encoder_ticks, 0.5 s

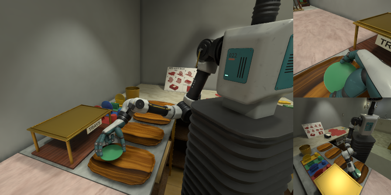R joints 5 12 108 40 -65 17, 500 -171 41, 7 61 -79, 100 -4 5, 83, tips 15 -2 125, 24 91 126, 6 101 125, -10 40 58, -21 40 52. Torso joints 378. Base. Camera 535 319 445, -34 -88 -32, -94 35 2
2102,2183,3279,2504,1313,2241,83,15,-2,125,24,91,126,6,101,125,-10,40,58,-21,40,52,378,0,0,2048

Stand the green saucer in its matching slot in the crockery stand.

2153,2305,3424,2466,1127,2404,68,15,17,125,23,88,127,6,85,125,-10,42,56,-21,41,52,378,0,0,2048
